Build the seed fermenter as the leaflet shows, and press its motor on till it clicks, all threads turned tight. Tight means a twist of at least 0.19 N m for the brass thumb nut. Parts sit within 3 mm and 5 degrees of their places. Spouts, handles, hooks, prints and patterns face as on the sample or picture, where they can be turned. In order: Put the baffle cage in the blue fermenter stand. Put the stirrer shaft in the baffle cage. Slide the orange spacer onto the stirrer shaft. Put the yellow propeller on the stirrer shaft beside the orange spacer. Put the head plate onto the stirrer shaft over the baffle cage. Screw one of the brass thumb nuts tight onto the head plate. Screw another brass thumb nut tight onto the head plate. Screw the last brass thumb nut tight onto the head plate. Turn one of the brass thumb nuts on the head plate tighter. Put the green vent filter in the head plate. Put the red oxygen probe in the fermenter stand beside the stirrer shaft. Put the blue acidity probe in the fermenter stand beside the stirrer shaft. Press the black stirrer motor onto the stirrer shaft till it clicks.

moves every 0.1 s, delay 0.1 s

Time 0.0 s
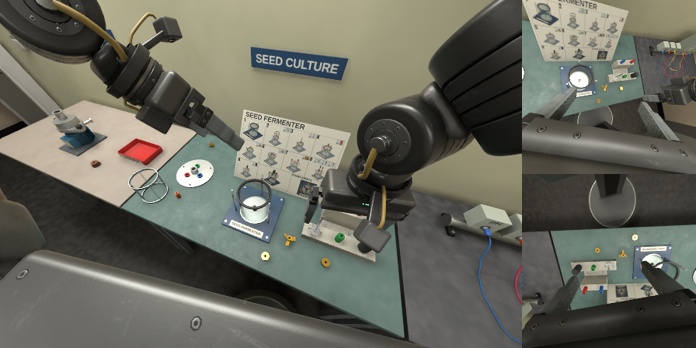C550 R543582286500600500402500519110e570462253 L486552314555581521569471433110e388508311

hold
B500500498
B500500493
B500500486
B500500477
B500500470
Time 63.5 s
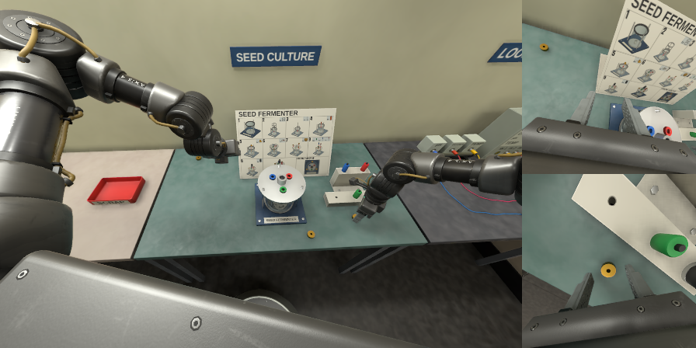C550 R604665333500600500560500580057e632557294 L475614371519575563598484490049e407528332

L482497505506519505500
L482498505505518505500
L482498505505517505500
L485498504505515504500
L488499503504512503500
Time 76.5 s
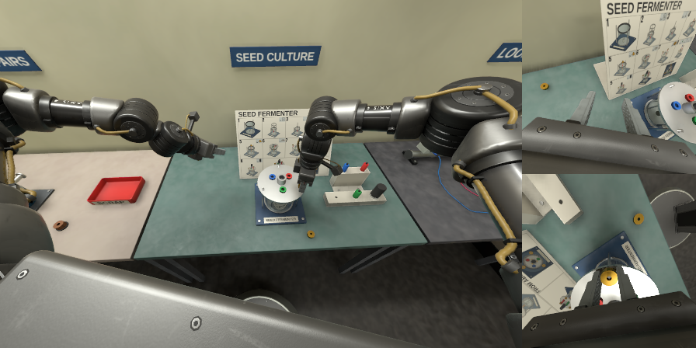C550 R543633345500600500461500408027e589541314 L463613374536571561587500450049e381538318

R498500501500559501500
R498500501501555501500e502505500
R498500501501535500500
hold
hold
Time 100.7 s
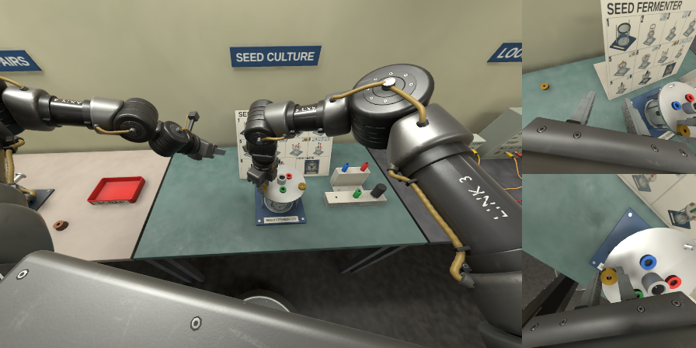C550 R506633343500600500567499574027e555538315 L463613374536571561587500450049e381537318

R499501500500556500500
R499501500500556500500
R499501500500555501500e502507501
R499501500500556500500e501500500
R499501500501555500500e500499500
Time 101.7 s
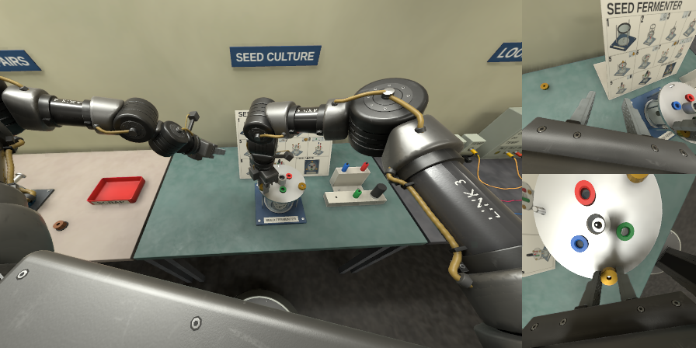C550 R506633343501600500532499405027e556543316 L463613374536571561587500450049e381537318

R498501500501555500500e500501500
R498501500501555500500e500500500
R498501500501555500500e500500500
R499501500501555500500e499501500
R499501501501554499500e500500500
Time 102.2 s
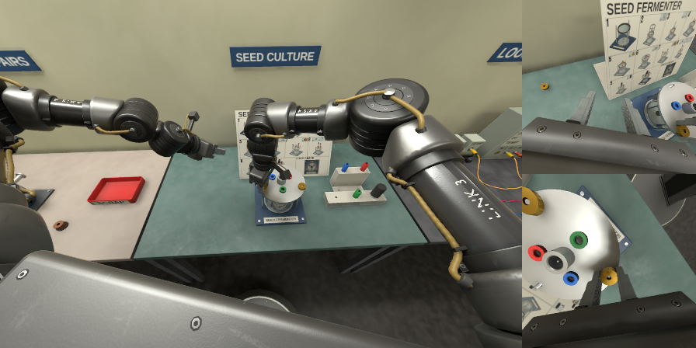C550 R506633343500600499446500416027e556543316 L463613374536571561587500450049e381537318

R499500501501551499500e499501500
R499500501501533499500
R499500501501513499500
hold
hold
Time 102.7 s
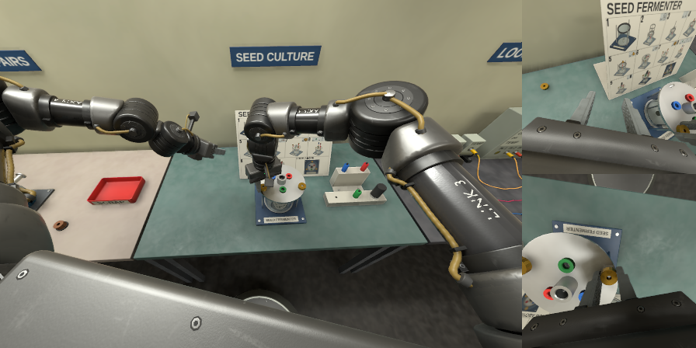C550 R506633343500600500408500460027e557544316 L462613374536571561587500450049e381537318

R499501501501476499510
R499501501501453500508e495487498
R499500500500442500500
R500499500500442499500
R501499499500441499500e492483496
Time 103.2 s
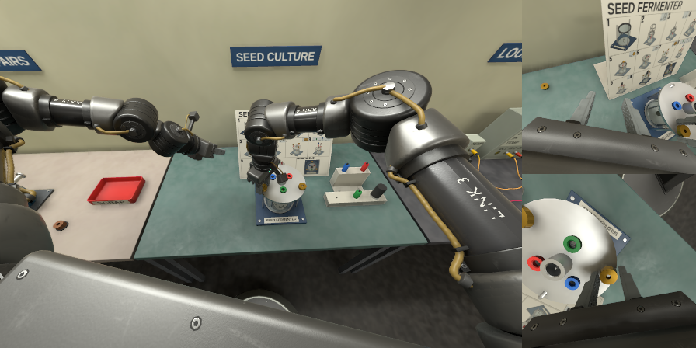C550 R506633343500600500449500414035e556540315 L463613374536571561587500450049e381537318

R501499500500442500500
R500499500500441500500e496492498
R500500500500441500500e500499500
R500500500500442500500e500500500
R501500500500442500500e501499500
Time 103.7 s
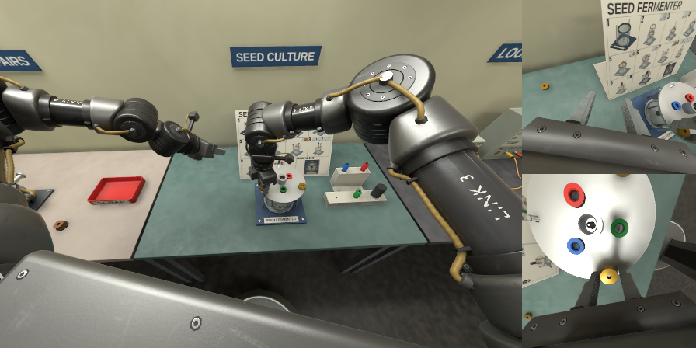C550 R506633343501600500557500418035e553535314 L463613374536571561587500450049e381537318

R501500500500442500500e500500500
R500500500500441500500e501503501
R500500500500442500500e502503501
R500500500500441500500
R501500500500442500500e498496499
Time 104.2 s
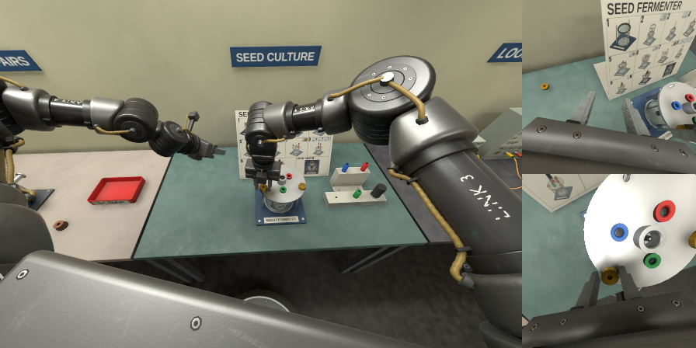C550 R506633343500600500600500498035e553535314 L463613374536571561587500450049e381537318

R500499500500441500500e500500500
R500500499499441500500e501503501
R500500500500442500500e499500500
R500500500500441500500e500500500
R501500500500442500500e500501500
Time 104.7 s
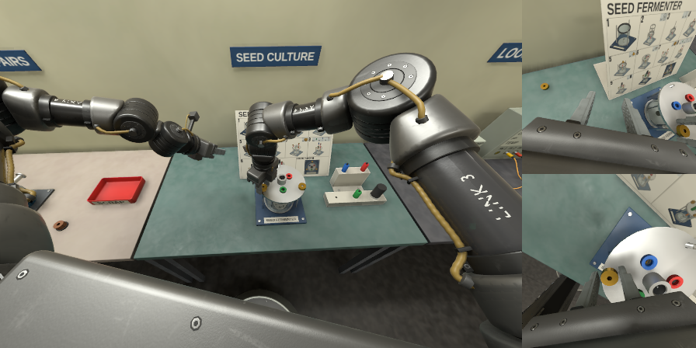C550 R506633343500600500552500586035e553534314 L463613374536571561587500450049e381537318

R501500500500443500500e499500500
R500500500500449500489e502503501
R500500499500487500500
R500500500500530500500
R500500500500553500500
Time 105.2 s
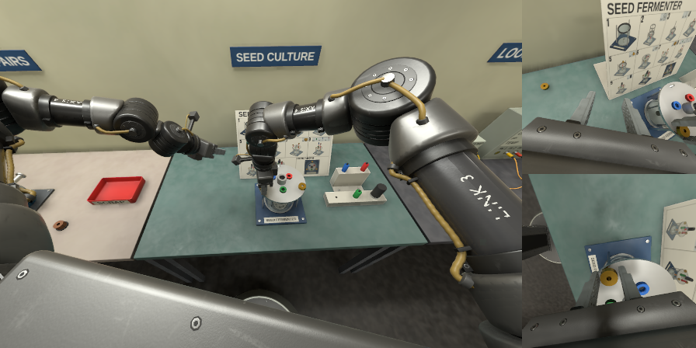C550 R506633343500600500503500600035e554537315 L463613374536571561587500450049e381537318

R500500500500558500500
R500500500500558500500
R500499500500559500500e504511502
R500499499500558500500e502506501
R500499499500558500495e500501500
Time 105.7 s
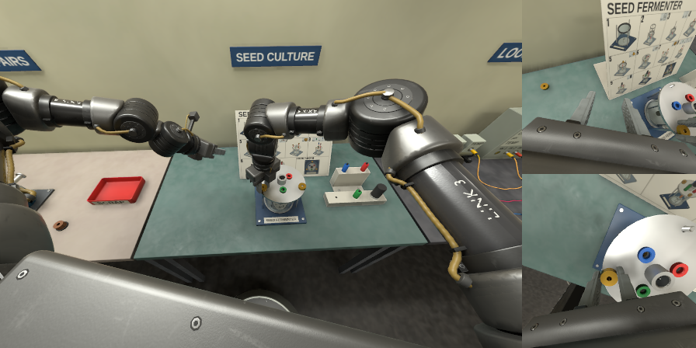C550 R506633343500600500582500557028e556543315 L463613374536571561587500450049e381538318

R500499499500559500500e498496499
R500499499500559500500
R499499499501559500500e500499500
R499499499500558500500e499499500
R499499499500558500500e499499500
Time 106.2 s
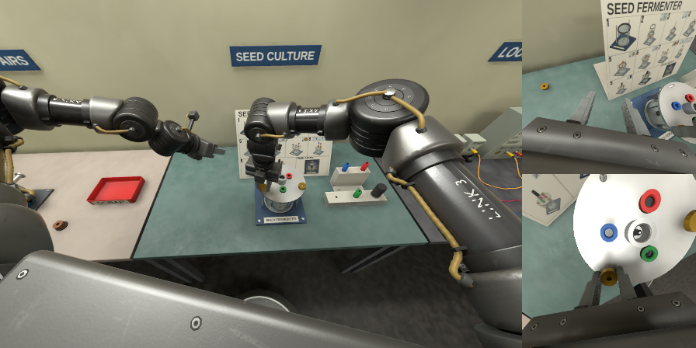C550 R506633343500600500586500449028e556543316 L463613374536571561587500450049e381537318

R498499499500559500500e499499500
R498499499500558500500e500500500
R498499499500558500500e500500500
R498499500500558500500e497498499
R498499500501559500500e500501500
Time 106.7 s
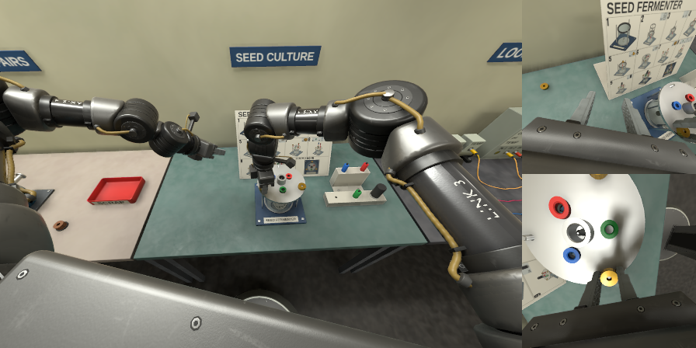C550 R506633343500600500499500400028e556543316 L463613374536571561587500450049e381537318

R498499500501558500500e500500500
R498499501500558500500e499498500
R498499501501559500500e500500500
R498499501501555500500
R498499501501536500500
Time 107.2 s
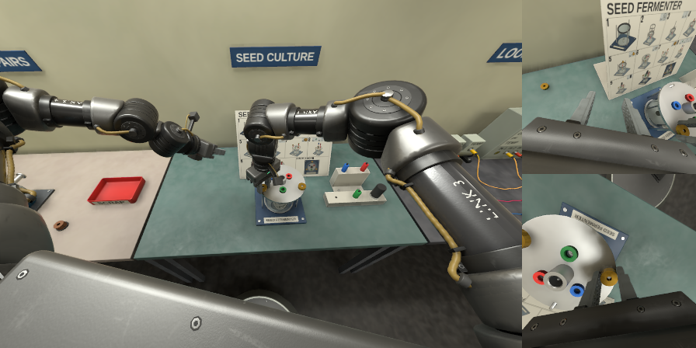C550 R506633343501600500419500441028e556543316 L462613374536571561587500450049e381537318

hold
hold
hold
R498499502501477500510e498490499
R498499502501453500507
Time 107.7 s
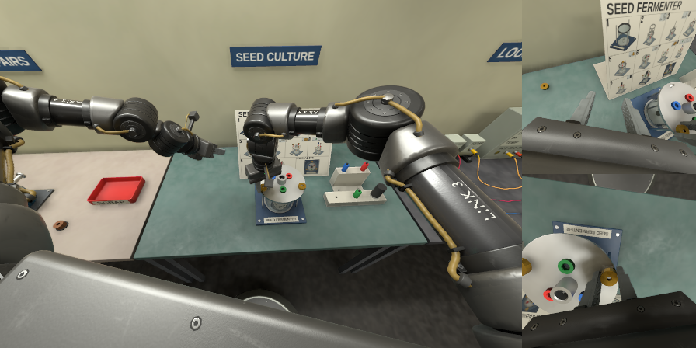C550 R506633343501600500409500458028e557545316 L463613374536571561587500450049e381537318

R498499502501442500500
R500500500500441500500
R501500500500441500500e496484497
R501500499500442500500
R501499500500442500500
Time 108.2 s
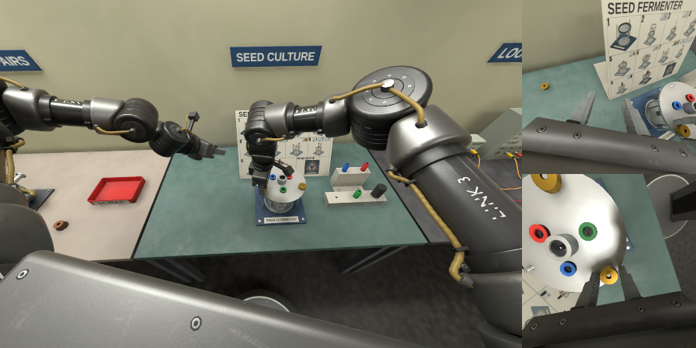C550 R506633343500600500488501401035e555538315 L463613374536571561587500450049e381537318

R500499500500442500500e496492498
R500500500500442500500e500499500
R500500500500442500500e500500500
R501500500500442500500e499500500
R501499500500442499500e499498499
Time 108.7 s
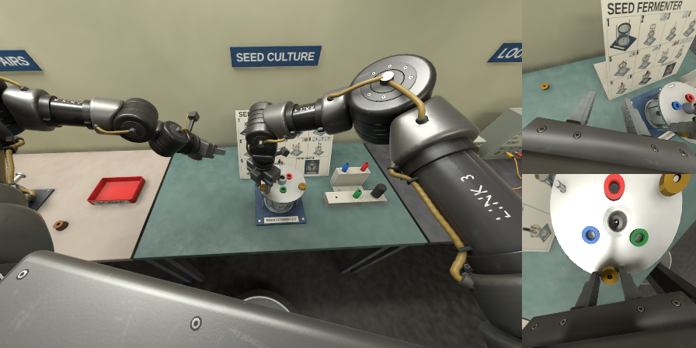C550 R506633343500600500580500440035e553535314 L463613374536571561587500450049e381537318

R501499500500441499500e500501500
R500500500500442500500e501503501
R500500500500442500500e501502501
R500500500500441500500e500499500
R500500499499442500500e500501500
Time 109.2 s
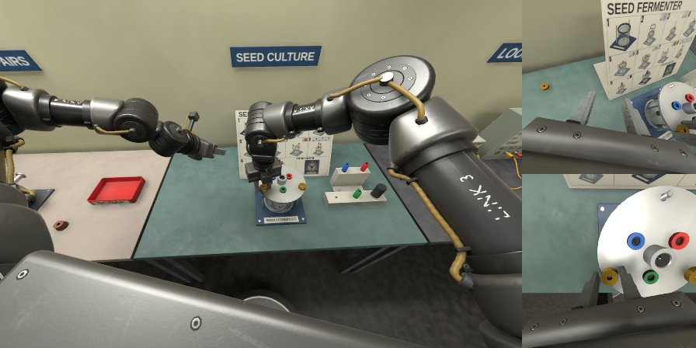C550 R506633343501600501592499539035e553535314 L463613374536571561587500450049e381538318

R500500499499443500500
R500500500500442500500e500496499
R500499500500441500500e501500500
R500500500500442500500e502503501
R501500500500450500489e500500500
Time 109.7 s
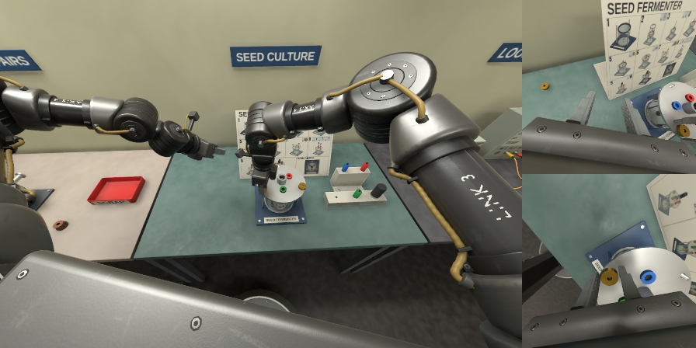C550 R506633343501600500502500600035e553534314 L463613374536571561587500450049e381537318

R500500500500488500500
R500500500500530500500
R500500500500553500500
R500500500500559500500
R500500500500559500500
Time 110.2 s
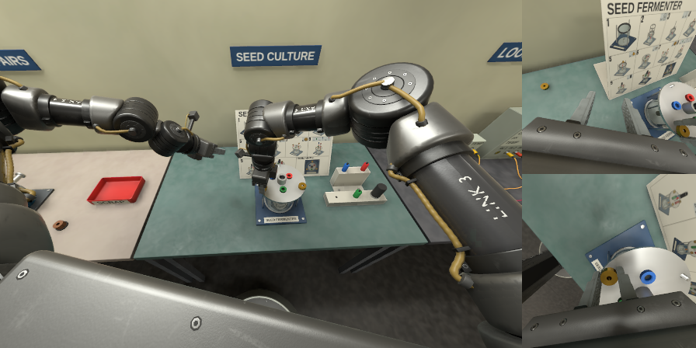C550 R506633343501600500533500595028e554537315 L463612374536571561587500450049e381537318

R500500500501559500495
R500500500501558500500e505508502
R500500499501558500500e500500500
R500500499501559500500
R499500499501558500500e501500500
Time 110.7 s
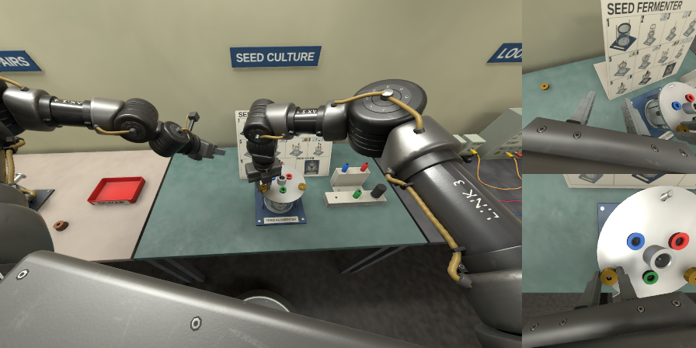C550 R506633343501600500600499508028e556543316 L463613374536571561587500450049e381537318

R499500499500558500500e500497500
R499500499500558500500e500499500
R499500499500558500500e500500500
R499500499500558500500e500501500
R498500499501559500500e500500500
